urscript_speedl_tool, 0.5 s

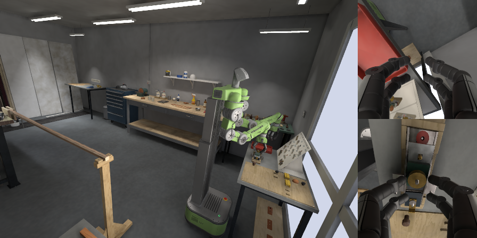R 821 705 1328, -5 99 -13, 94 0 -35, 37, tips 18 -27 146, 18 27 147, -18 25 146, -18 -25 146. L 1081 669 1581, 0 100 0, 89 0 46, 26, tips 18 21 146, 18 -21 147, -18 -21 147, -18 21 147. Base. Camera 766, 3 32 95, 100 -8 0

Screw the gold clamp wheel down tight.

speedl(in_tool([0.013, 0.025, -0.002, -0.23, -0.01, -1.68]), a=5) # right
rq_move(178) # right
set_thumb([0.000, 0.000, 0.002]) # right
set_index([0.000, 0.000, 0.000]) # right
set_middle([0.000, 0.000, 0.000]) # right
set_ring([0.000, -0.002, 0.001]) # right
speedl(in_tool([0.000, 0.000, 0.000, 0.00, 0.00, 0.00]), a=5) # left
rq_move(203) # left
set_thumb([0.000, 0.000, 0.000]) # left
set_index([0.000, 0.000, 0.000]) # left
set_middle([0.000, 0.000, 0.000]) # left
set_ring([0.000, 0.000, 0.000]) # left
set_base([0.000, 0.000, 0.000])
